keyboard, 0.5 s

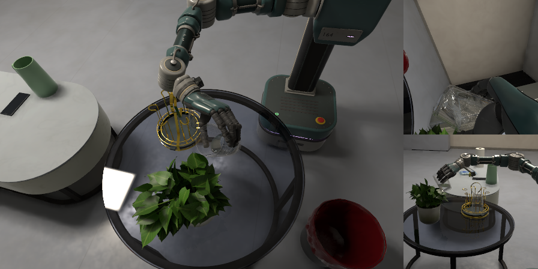R 13 510 311, 13 65 -75, 87 -44 -22, 66, tips 15 4 124, 21 85 125, 4 86 125, -12 86 122, -27 89 109. Camera 808, -6 83 55, 100 7 0

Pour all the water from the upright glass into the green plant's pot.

> a29 r25 s46 i9 e5 l11 x15
